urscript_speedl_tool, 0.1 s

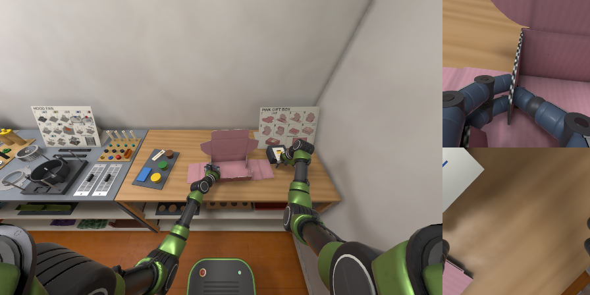R 416 777 510, 31 95 -6, 79 -29 -55, 126, tips 0 -75 145, 12 74 147, -12 74 146. L -62 795 552, -11 47 88, 99 1 12, 0, tips 0 3 143, 12 -10 146, -12 -10 146. Base. Head 0 48. Camera 838, 0 74 67, 100 0 0

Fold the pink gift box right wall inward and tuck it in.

speedl(in_tool([-0.033, -0.021, 0.058, 0.00, -0.01, 0.05]), a=5) # right
rq_move(0) # right
set_thumb([0.000, 0.000, 0.000]) # right
set_index([0.000, 0.000, 0.000]) # right
set_middle([0.000, 0.000, 0.000]) # right
speedl(in_tool([0.000, 0.000, 0.000, 0.00, 0.00, 0.00]), a=5) # left
rq_move(254) # left
set_thumb([0.000, 0.000, 0.000]) # left
set_index([0.000, 0.000, 0.000]) # left
set_middle([0.000, 0.000, 0.000]) # left
set_base([0.000, 0.000, 0.00])
set_head([0.00, 0.00])
